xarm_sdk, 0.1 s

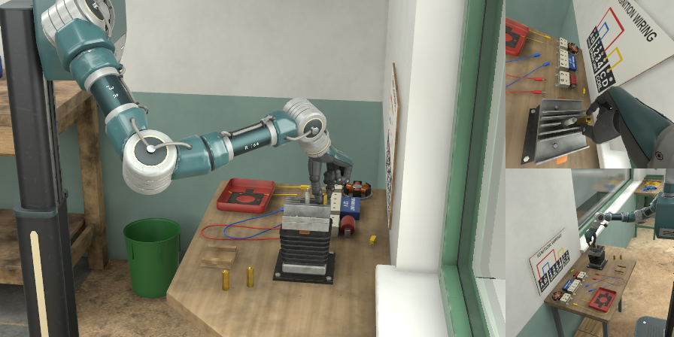R 574 -139 181, -1 -2 -100, 63 78 -2, 8, tips 15 30 124, 16 63 125, 7 44 68, -10 40 60, -22 41 55. Base. Camera 475 -1678 829, -3 93 -36, 100 4 0
arm.set_servo_cartesian([574.4, -138.9, 181.4, -178.8, 0.3, 141.1])
arm.set_gripper_position(75)
arm.move_thumb(15.0, 29.8, 124.2)
arm.move_index(15.6, 62.9, 125.3)
arm.move_middle(6.9, 43.7, 68.4)
arm.move_ring(-9.9, 40.3, 59.9)
arm.move_little(-22.0, 40.5, 54.8)
base.move(0.0, 0.0, 0.0)

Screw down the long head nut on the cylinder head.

arm.set_servo_cartesian([575.1, -139.5, 181.2, -179.8, 0.2, 169.1])
arm.set_gripper_position(83)
arm.move_thumb(15.2, 30.2, 124.2)
arm.move_index(15.5, 63.4, 125.2)
arm.move_middle(5.9, 45.0, 71.1)
arm.move_ring(-9.7, 39.0, 62.1)
arm.move_little(-21.7, 40.2, 57.0)
